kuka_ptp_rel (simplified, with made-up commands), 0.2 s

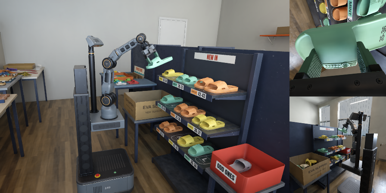R joints 34 -4 63 12 90 53, 398 -177 1251, 54 -10 -84, 84 15 52, 70. Torso joints 327. Base. Camera -148 -1594 1375, 31 91 -27, 95 -31 3

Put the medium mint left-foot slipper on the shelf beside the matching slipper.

PTP_REL {A1 -0.18, A2 0.07, A3 -0.01, A4 -0.09, A5 -0.08, A6 0.14}
GRIP(60.1)
SET_base({forward -4.7, left 0.0, turn_left -0.71})
